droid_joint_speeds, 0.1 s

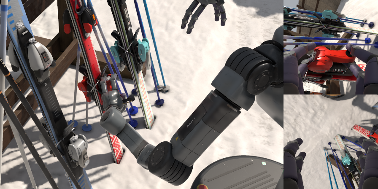R joints 87 33 -80 101 89 -98 -22, 631 -45 750, 0 0 -100, 0 100 0, 151, tips 22 -87 176, 22 87 176, -22 87 176, -22 -87 176. L joints -8 41 -20 80 -8 25 65, 688 337 475, 87 -45 -17, -32 -29 -90, 81, tips 22 50 176, 22 -50 176, -22 -52 176, -22 38 174. Torso joints 360. Camera -575 971 1630, 65 -40 -64, -47 -88 8

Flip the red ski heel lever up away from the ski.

[0.00, 0.00, 0.00, 0.00, 0.00, 0.00, 0.00, 0.00, 0.000, 0.000, 0.000, 0.000, 0.000, 0.000, 0.000, 0.000, 0.000, 0.000, 0.000, 0.000, 0.00, 0.00, 0.00, 0.00, 0.00, 0.00, 0.00, 0.46, 0.000, 0.000, 0.000, 0.000, 0.000, 0.000, 0.000, 0.000, 0.000, 0.000, 0.016, 0.008, 0.000]
